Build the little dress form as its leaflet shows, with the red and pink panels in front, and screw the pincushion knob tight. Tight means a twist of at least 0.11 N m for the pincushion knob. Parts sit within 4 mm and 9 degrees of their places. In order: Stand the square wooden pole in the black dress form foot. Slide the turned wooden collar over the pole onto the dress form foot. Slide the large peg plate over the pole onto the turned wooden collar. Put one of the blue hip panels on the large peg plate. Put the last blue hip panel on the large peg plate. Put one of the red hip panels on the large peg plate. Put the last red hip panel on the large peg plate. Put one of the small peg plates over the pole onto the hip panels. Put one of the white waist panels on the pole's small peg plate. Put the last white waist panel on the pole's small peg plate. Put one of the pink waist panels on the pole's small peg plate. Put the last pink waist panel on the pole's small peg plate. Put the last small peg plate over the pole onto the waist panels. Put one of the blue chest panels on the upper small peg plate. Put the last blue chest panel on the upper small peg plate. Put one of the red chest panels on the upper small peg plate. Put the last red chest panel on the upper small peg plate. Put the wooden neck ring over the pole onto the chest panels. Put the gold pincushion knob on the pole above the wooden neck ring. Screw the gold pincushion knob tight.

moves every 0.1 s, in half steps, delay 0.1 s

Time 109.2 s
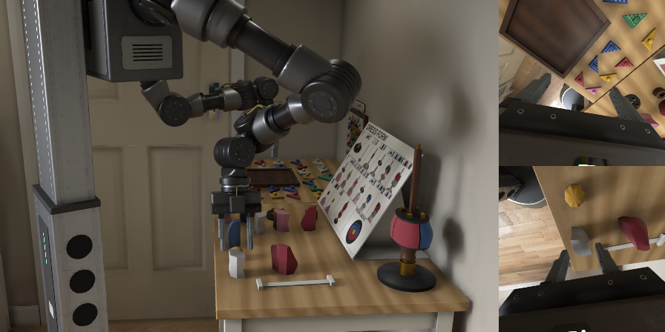C515 R496624527504597476599500514050e543532514 L515605685500600500553500415110e443564661

R502518496500500500500
hold
hold
hold
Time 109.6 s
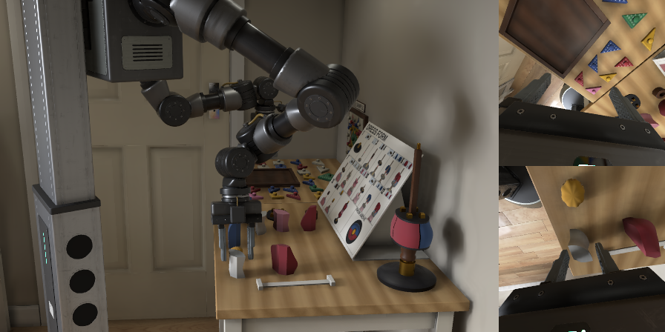C515 R496628526504597476599500514050e541533511 L515605685500600500553500415110e443564661

hold
R500500500500500500477
hold
hold
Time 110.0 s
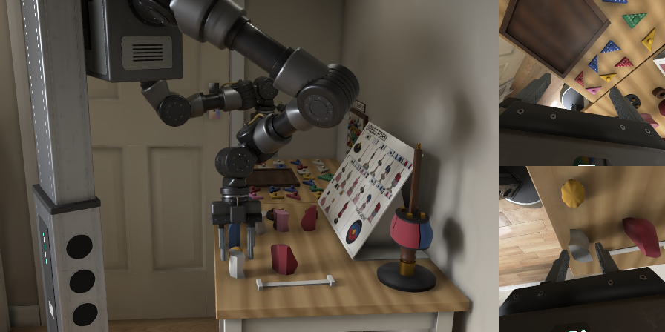C515 R496628526504597476599500514047e541533511 L515605685500600500553500415110e443564661

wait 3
R500500500500500500496
hold
hold
R500480500
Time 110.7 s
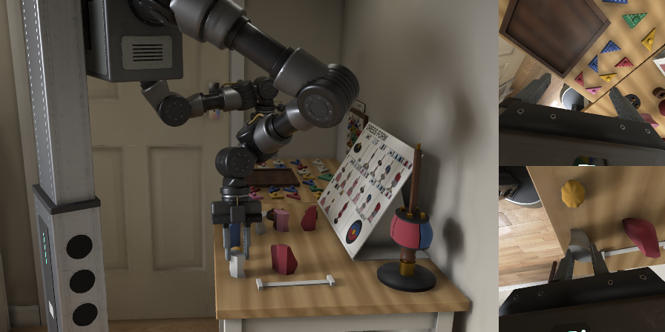C515 R496628526504597476599500514030e541533511 L515605685500600500553500415110e443564661

R502458501
R514430502e528460520
R533416509e544432529
R567424517498502499500e546408510
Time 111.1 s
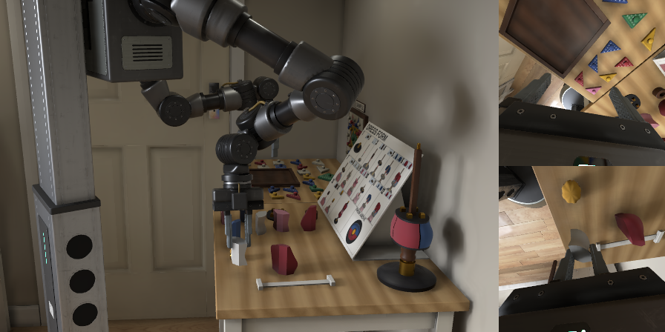C515 R499616527504597477599500514030e546525514 L515605685500600500553500415110e443564661

R595444524e535404481
R609456526499504502500e518410460
R611458527e512418459
R611456527500502500500
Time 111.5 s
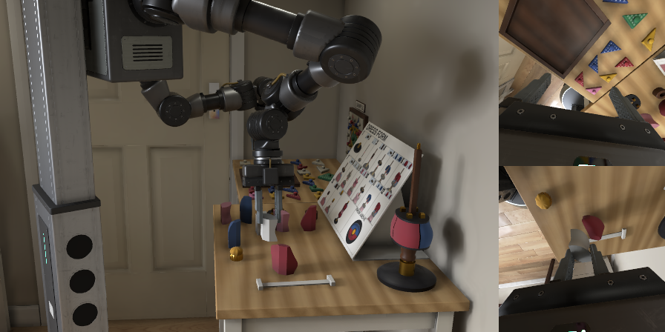C515 R517606531503597476599500512030e551511511 L515605685500600500553500415110e443564661

R608452528501502498500
R606448529
R606446529498502499500
R605446526498502499500e511436518
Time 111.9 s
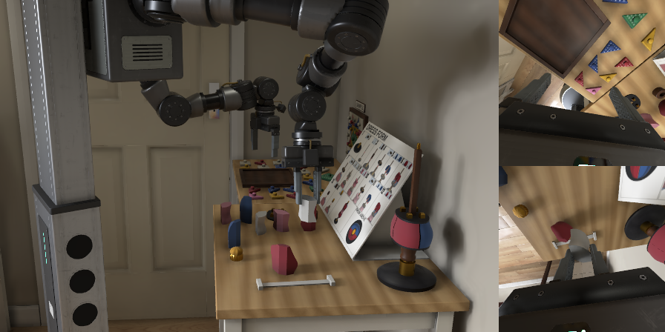C515 R539596536502597476599500511030e552497505 L515605685500600500553500415110e443564661

R604444528e511438520
R604442528501502498500e510446518
R603442525e506458520
R603444525500504500500e508452535
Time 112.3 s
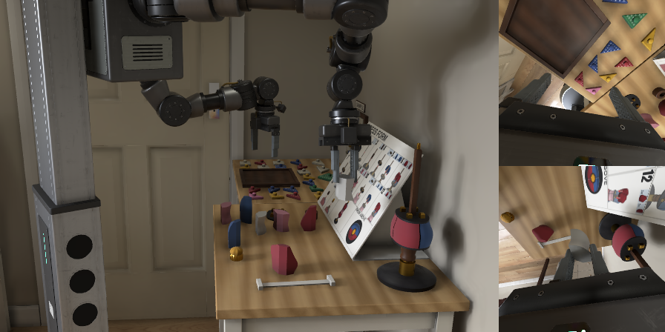C515 R560585541502597476600500510030e554486508 L515605685500600500553500415110e443564661

R605446520e508452541
R607462496499502497500e505468528
R605482469499502497500e501488512
R592502443
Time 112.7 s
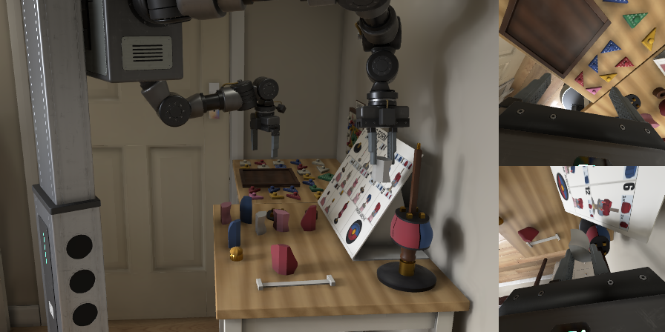C515 R582576543502597476600500508030e555478515 L515605685500600500553500415110e443564661

R575514431
R553516443501502498500
R534512460
R515506481
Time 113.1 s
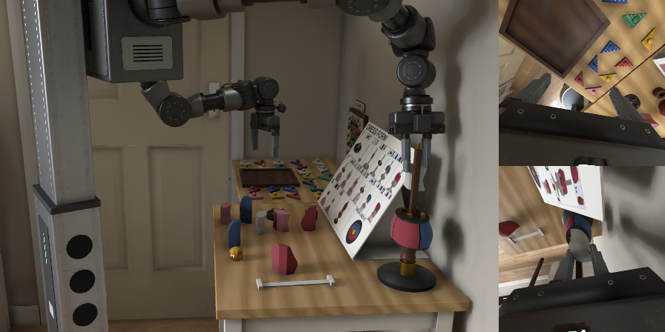C515 R596578532501597477600500506030e555479514 L516605685500600500553500415110e443564661

R507502490498500499500
hold
hold
hold
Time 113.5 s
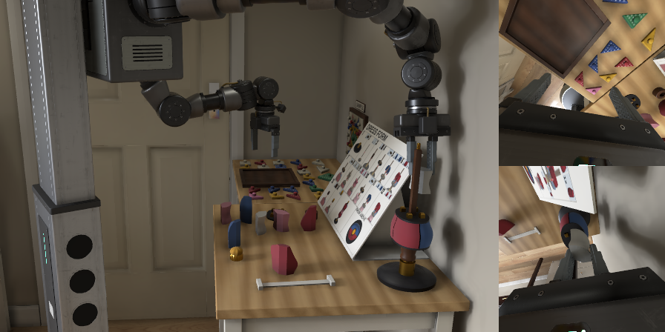C515 R597578530502597476600500506030e555480514 L515605685500600500553500415110e443564661

hold
R500500500
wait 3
R495514496
R493526492501500503500
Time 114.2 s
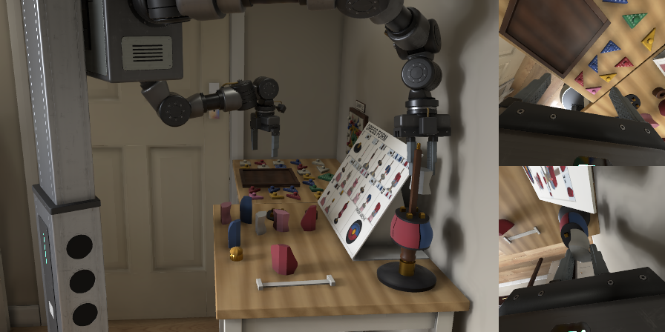C515 R597579529502597476600500506030e555480514 L515605685500600500553500415110e443564661

R491532491
R494528493501498503500
R497522497
R498514499
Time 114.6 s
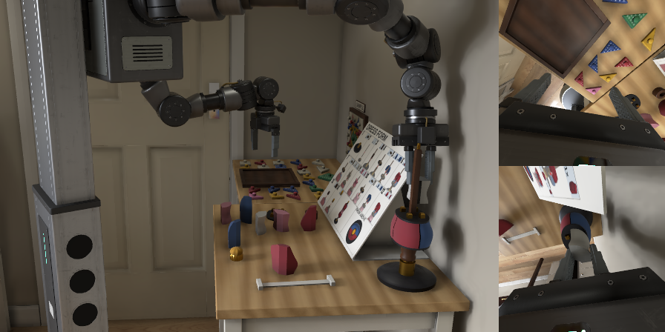C515 R596584528500597476600501507030e555484513 L515605685500600500553500415110e443564661

R499508502
R500508500
R500510500
R500512500
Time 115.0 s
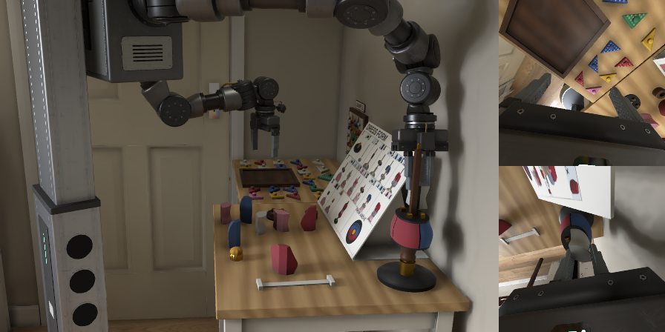C515 R596587528500597476600502507030e555485514 L515605685500600500553500415110e443564661

R500512500
R500510500
hold
hold
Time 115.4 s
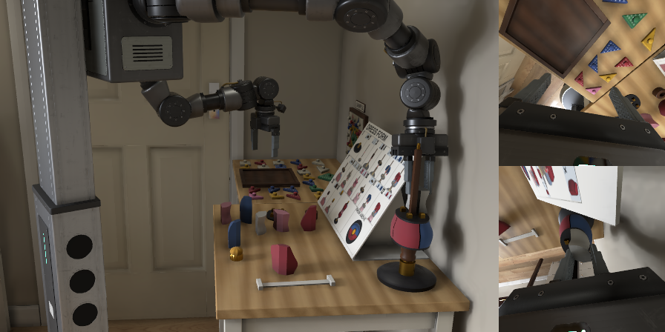C515 R596589528500597476600502507030e555487515 L515605685500600500553500415110e443564661

hold
R498500499500500500515
R500500500500500500510
R500500500
hold
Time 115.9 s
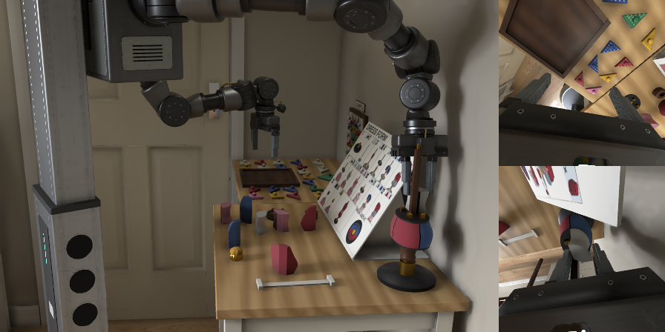C515 R596589528500597476600502507041e555487515 L515605685500600500553500415110e443564661

hold
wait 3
R498482504500500500510
R494466513
R468458532508500502500
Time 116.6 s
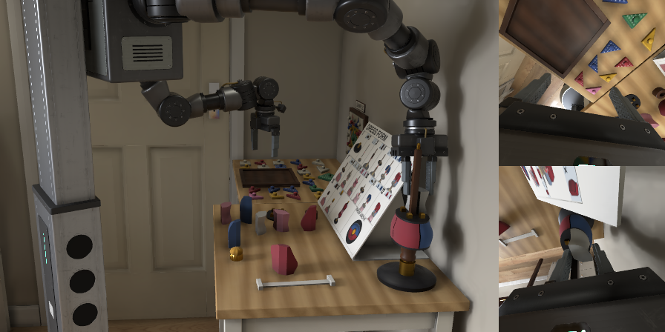C515 R596588528500597476600502507043e555487514 L515605685500600500553500415110e443564661

R438468549516498503500
R414488558524496505500
R404512562526496505500
R404534562528498506500
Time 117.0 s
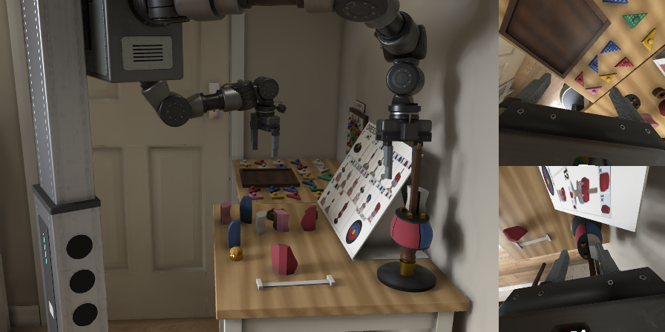C515 R586582537499599486600502509050e553482506 L515605685500600500553500415110e443564661

R405546564529498504500e485528460
R407552563529496504500e486534467
R405552564531496505500e490536478
R406550562530496507500
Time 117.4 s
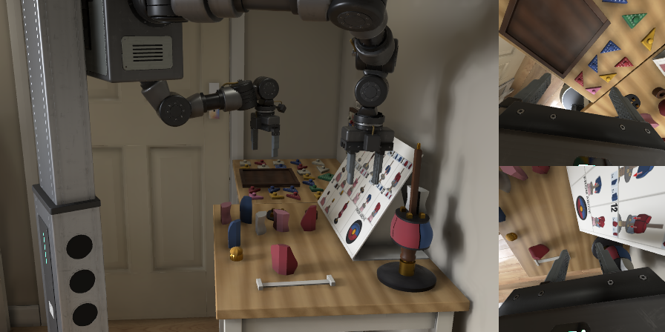C515 R567590549497600504599503511050e550488499 L516605685500600500553500415110e443564661

R405550560529496504500
R406550561529496504500
R406550561529496504500
R406550562531496505500
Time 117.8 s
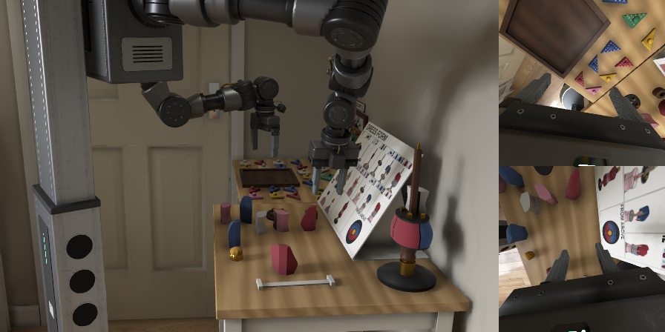C515 R548600561494597523599503515050e549496496 L515605685500600500553500415110e443565661

R406550561530498503500
R406550561530498503500e487564509
R407548559530496503500
R413544555527496504500
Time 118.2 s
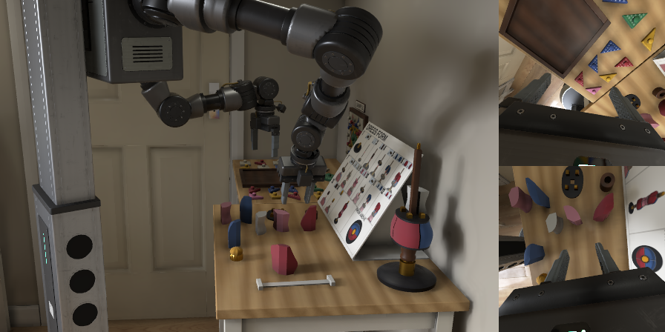C515 R530610574491591541598502517050e546509496 L515605685500600500553500415110e443564661

R426538547523498502500
R446528537517500501500
R463518523513500501500
R479512512
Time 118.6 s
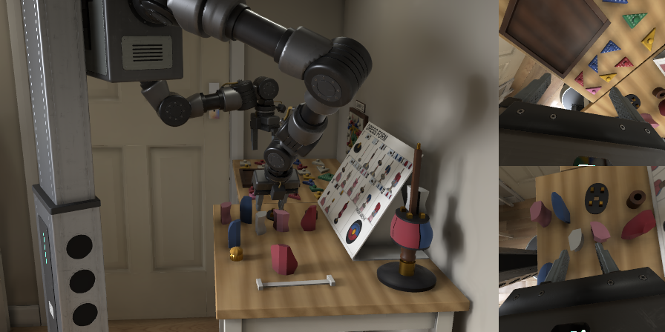C515 R515618584489583555598501519050e542523499 L515605685500600500553500415110e443564661

R489506506504498500500
R497502503
hold
hold
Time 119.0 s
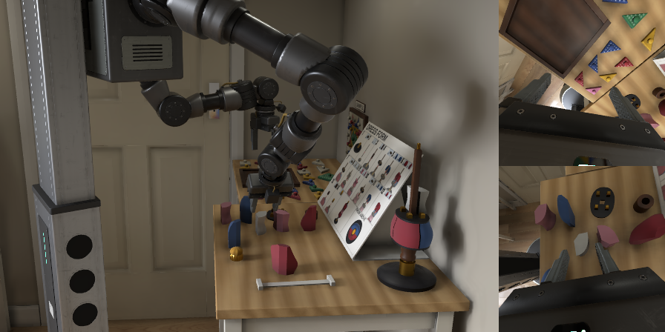C515 R513619585488581557598500520050e542524500 L515605685500600500553500415110e443564661

hold
R498510510
R496522518
R495532524
R495532524
